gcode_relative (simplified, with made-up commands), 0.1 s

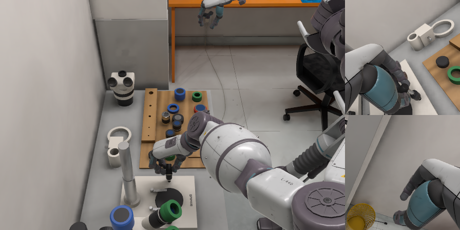R 441 -600 1053, 18 -3 -98, 97 -17 18, 15, tips 22 33 154, 23 83 155, 9 55 93. L 628 177 963, -2 -1 -100, -100 8 2, 13, tips 22 -40 153, 33 -71 155, 8 -74 154. Base. Camera 618 868 1893, 0 -71 -70, -100 1 0

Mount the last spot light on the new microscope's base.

T1 G91 G1 X0.0 Y0.0 Z0.0 A0.0 B0.0 C0.0 S15.0
T2 G91 G1 X0.0 Y-0.1 Z-1.0 A0.0 B0.0 C0.0 S0.0
